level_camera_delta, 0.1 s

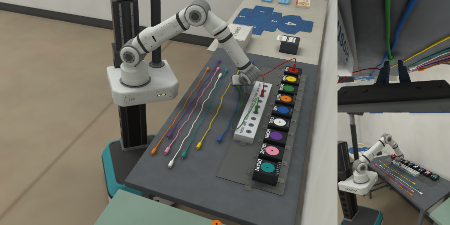R 366 966 1575, -6 68 73, -100 0 -8, 18. Base. Camera 994, 0 59 81, 100 0 0

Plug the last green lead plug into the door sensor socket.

R494505501500500500499 B500500500
